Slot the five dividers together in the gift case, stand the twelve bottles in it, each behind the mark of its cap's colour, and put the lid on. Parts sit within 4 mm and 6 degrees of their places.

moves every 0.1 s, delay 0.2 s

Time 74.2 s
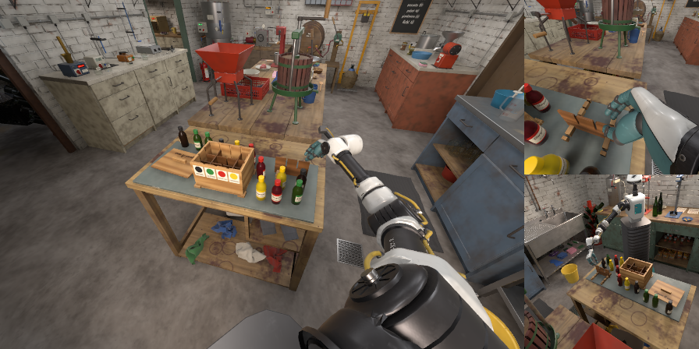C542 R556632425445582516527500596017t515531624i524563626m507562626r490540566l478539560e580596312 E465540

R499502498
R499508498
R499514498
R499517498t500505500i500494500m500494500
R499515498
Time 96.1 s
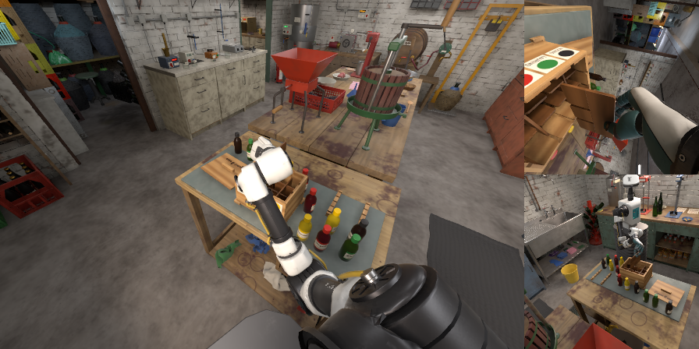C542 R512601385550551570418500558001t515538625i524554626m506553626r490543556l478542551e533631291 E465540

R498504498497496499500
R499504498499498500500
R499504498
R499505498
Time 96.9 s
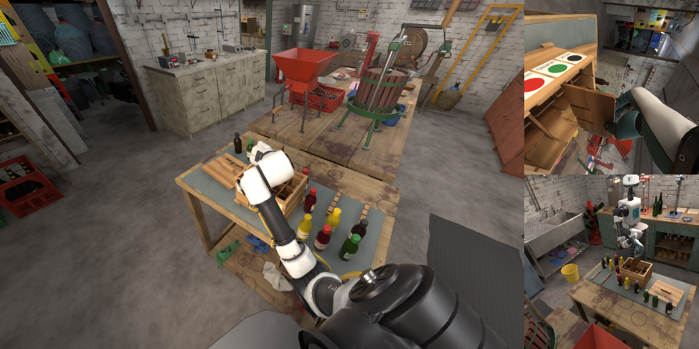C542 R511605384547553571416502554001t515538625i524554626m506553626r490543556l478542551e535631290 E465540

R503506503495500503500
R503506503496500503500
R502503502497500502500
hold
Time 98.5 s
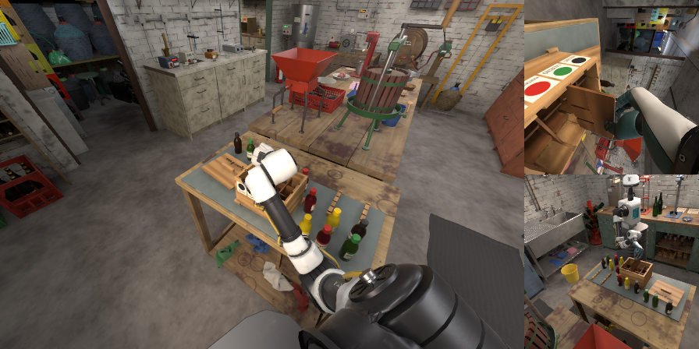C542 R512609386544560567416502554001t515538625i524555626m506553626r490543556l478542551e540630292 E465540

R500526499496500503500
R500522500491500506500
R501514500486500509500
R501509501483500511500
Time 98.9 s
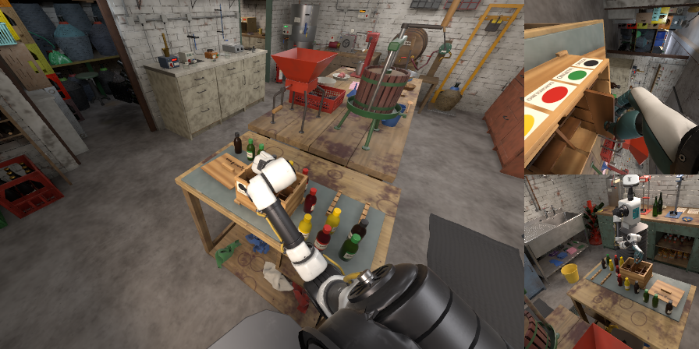C542 R512619386543563564416502554001t515538625i524555626m506553626r490543556l478542551e543632288 E465540

R501508501482501511500
R500507501483501511500
R500507501483500511500
R501508501483500511500t501511496
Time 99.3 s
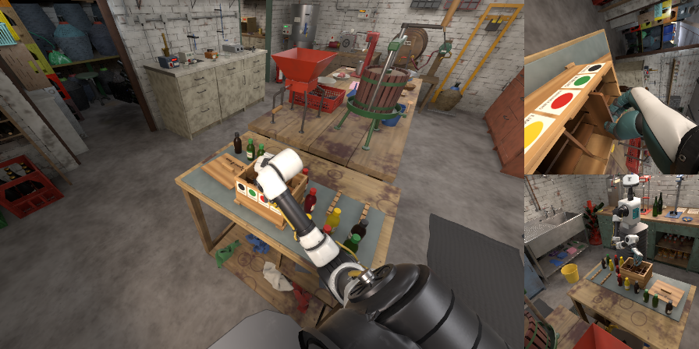C542 R512625386533582548416502554001t514538625i524555626m506553626r490543556l478542551e552627295 E465540

R501508501483500511500
R501508501483501511500
R501509501483501511500
R500512501485500510500
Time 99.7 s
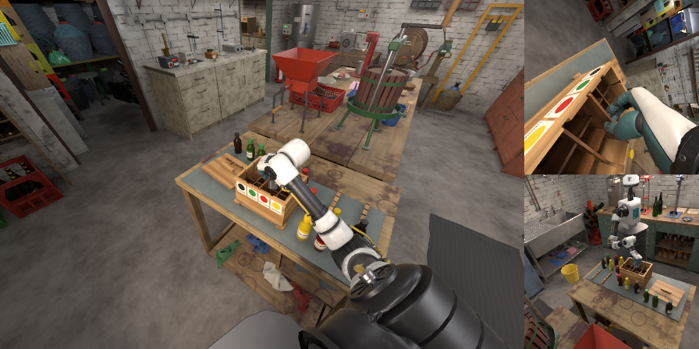C542 R512629386520594527416502554001t514538624i524555626m506553626r490543556l478542551e561619302 E465540

R500516500488500508500
R500516500493500505500
R500513499497500502500t502512497i498495498
R499507498
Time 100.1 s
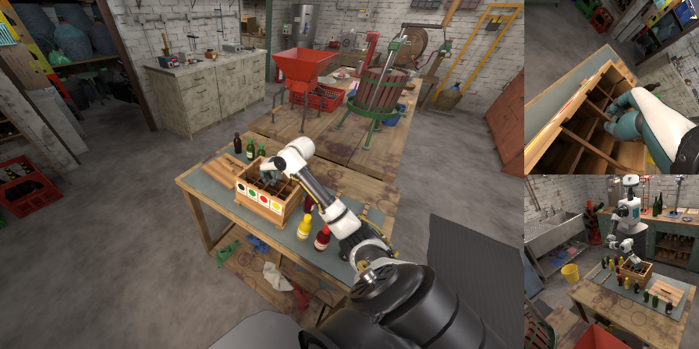C542 R512635386508599509416502554001t514538624i524555626m506553626r490543556l478542551e566614306 E465540

hold
hold
hold
Rt501506498i500498499m500497498
Rt499500500i501500500m500499500
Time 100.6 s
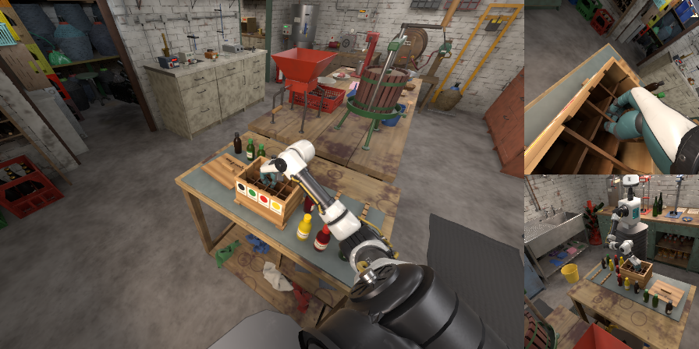C542 R512638386506600507416502554001t514538625i523554625m506553626r490543556l478542551e566615305 E465540

Rt500498500i500502500m500502500
Rt500496500i500504500m500504500
Rt501494500i500507500m500508500r500499502l500499501
Rt501496499i500505500r500500504l501498505
Rt501499499m500504500r500499504l500499503
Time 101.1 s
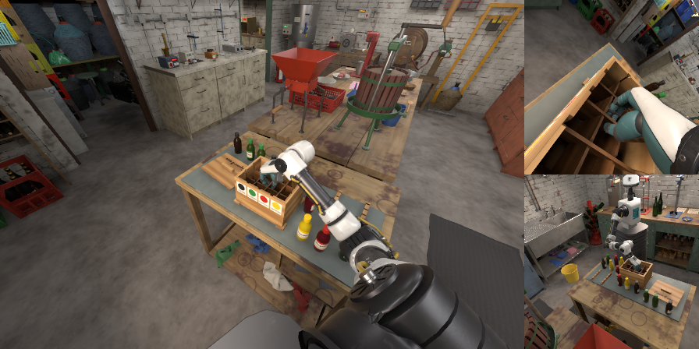C542 R512639386506600506416502554007t514535625i524557625m506556625r490543556l478542551e566615305 E465540

Rr501497504l501498504
R499493499t500491500i500509500m500509500r500498504l501498503
R499485499t500491500m500509500r500499505
R499474500l500500502
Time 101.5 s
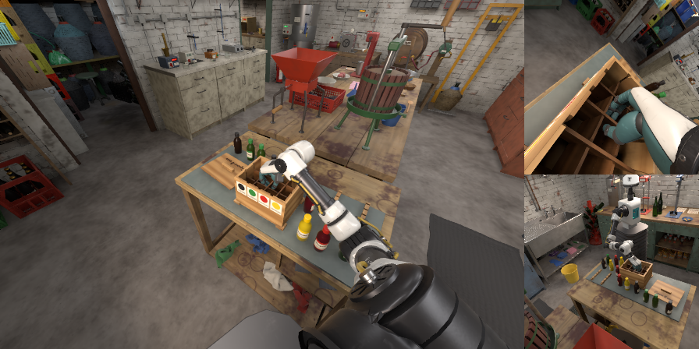C542 R512639386507600507416502554014t515532624i524561625m506561626r490541561l478540555e566615305 E465540

R500465500
R500465499r500500501l500500501
R500473498l501500501
R499485498
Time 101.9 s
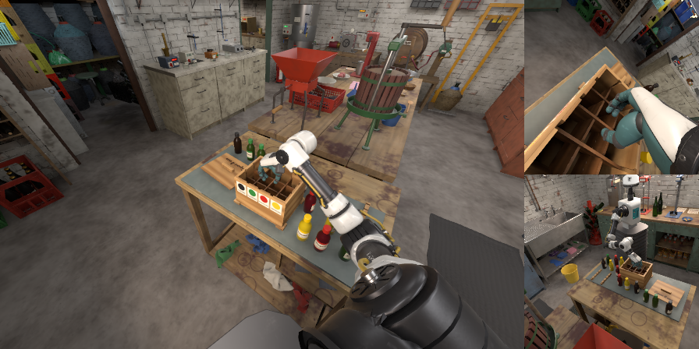C542 R512630386507600507416502554031t515524624i524570625m506570626r490540565l478539558e567612308 E465540

R499492499
hold
hold
hold
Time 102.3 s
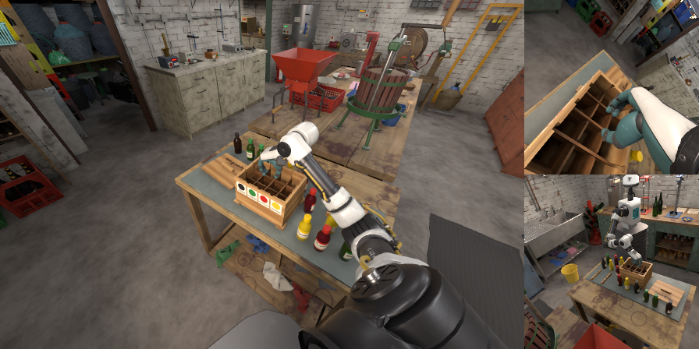C542 R512623386507600507416502554032t515523624i524570625m506570626r490540566l479539559e568609311 E465540

Rt500499501i500502501m500499499
Rt500491502i499511502m499491494
Rt500479502i496523502m499478478
Rt501472499i495526499m500475460
Rt501474497i495522497m499484462
Ri496515496
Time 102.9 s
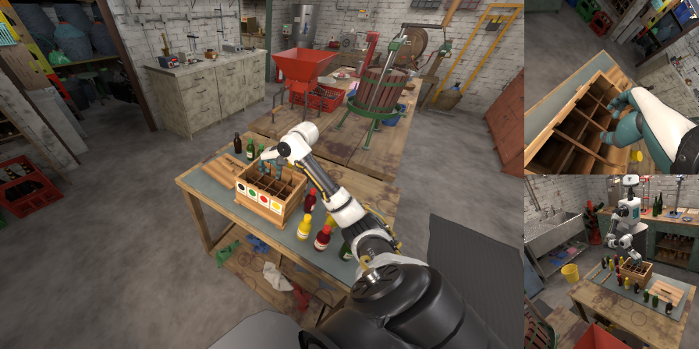C542 R512623386507600507416502554041t514514626i522582628m507559617r490540566l479539559e567609311 E465540

Ri496507498m501500488
hold
hold
R506497502t499515501i499490501
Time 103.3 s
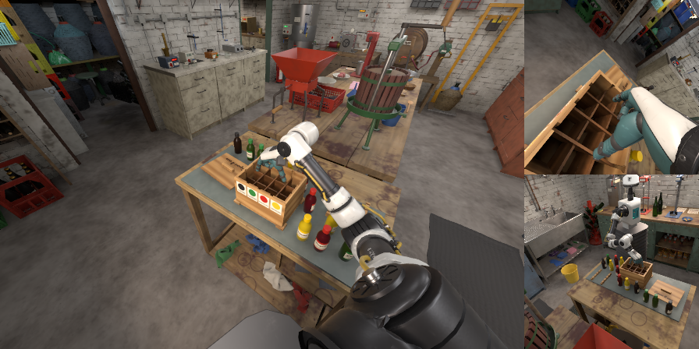C542 R512623386507600507416502554069t515489624i518605624m506543579r490540566l479539559e568609311 E465540

R514496506499498501500t500516501i500488501
R528495512498495502500t500513500i500487500
R540494517497492502500t500510500i500488500
R550494521497490503500t500513500i500487500
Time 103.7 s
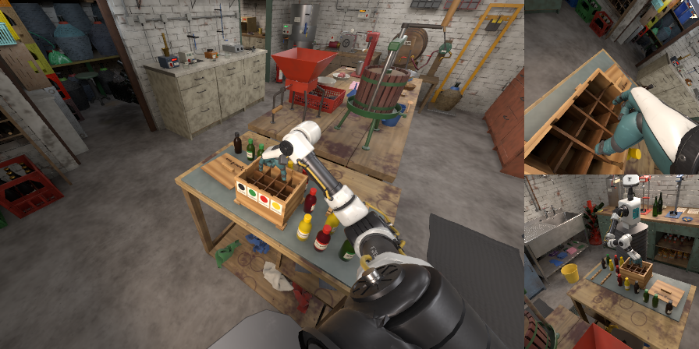C542 R515623387506600506416502553054t515500625i515595625m506543575r490540566l479539559e571606311 E465540

R551494522497490503500t500514500i500487500
R550495522497491503500t500511500i500488500
R546497520498492502500t500509500i500495500
R537499515499494501500t500501500i500495500
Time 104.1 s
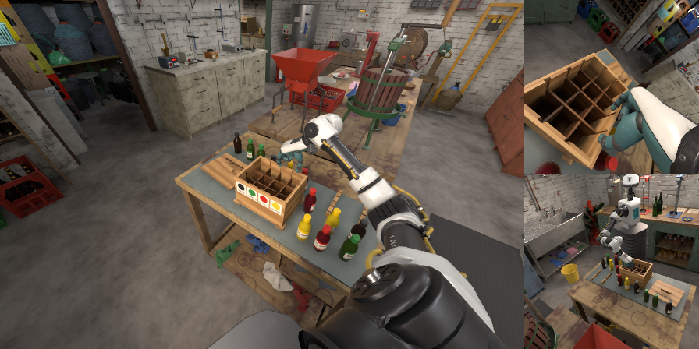C542 R532622395502600502409501542032t515515624i515579625m506543575r490540566l479539559e581593314 E465540

R526501510t500502500i500496500
R514504504
R505505500t500507499i500493499m500500498r500500498l500501499
R501504498t500502500i500498500m500501500r500500501l500500501
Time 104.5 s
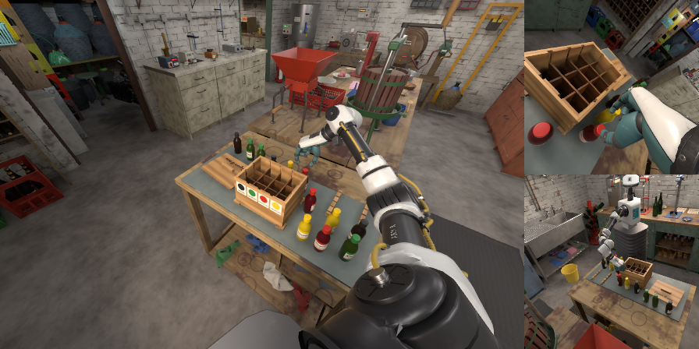C542 R548622402500600500406500535022t515521625i515572625m506543574r490540566l479539559e578588318 E465540

Ri500501500r500500501l500500501
Rm500500501r500500501
hold
hold
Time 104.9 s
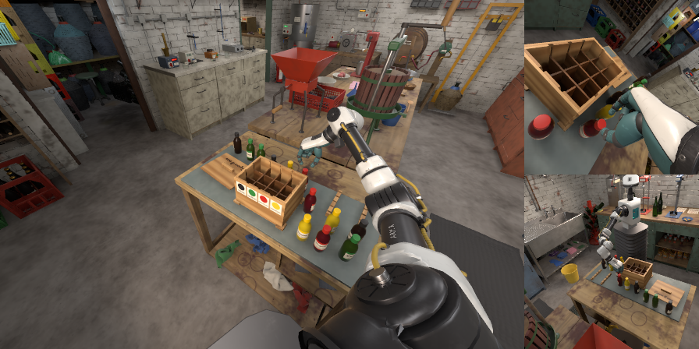C542 R550624403500600500406500535017t515524624i516569625m506544574r490540566l479539559e578588318 E465540

hold
hold
R499497498
hold
hold
R500498498
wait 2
R500504499
R500510499
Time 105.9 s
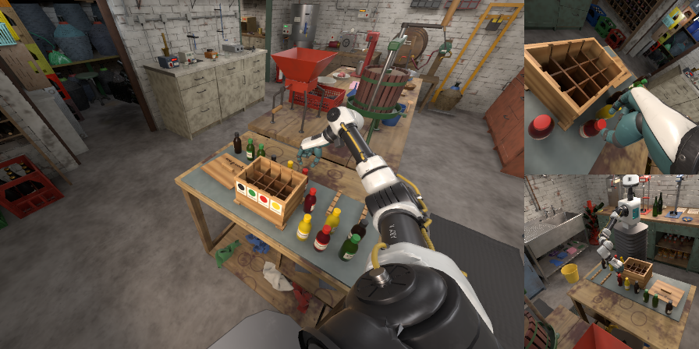C542 R550624402500600500406500535018t515524625i516570625m506543574r490540566l479539560e578588318 E465540

R500518499500501500500
R501521500t500506500i499496500
R501519499
R500513499t500506500i500496500
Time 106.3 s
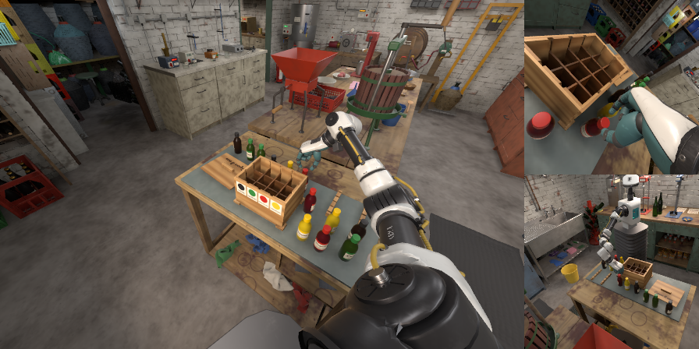C542 R550629403500600500407500536018t515524625i515570625m506543574r490540566l479539560e577590318 E465540

R499505498t500505500i500495500
R499500498t500504500i500495500
Rt500501500i500499500
Rt501507498i501493498m500500499r500500499l500500499
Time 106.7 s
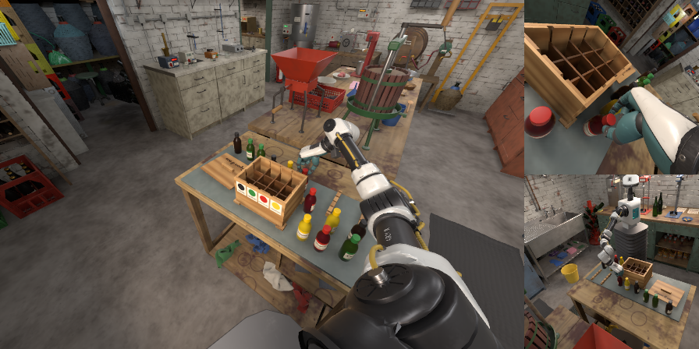C542 R550634403500600500407500536010t515530625i515566626m506543574r490540566l479539560e576592318 E465540

Rt501514496i502487496m500500497r500500497l501500497
Rt502518494i503483494
Rm500500497r500500497l501501497
R500495498t502518494i503483495m500500497r500500497l501500497
R500488498m500500497r500500497l500500498
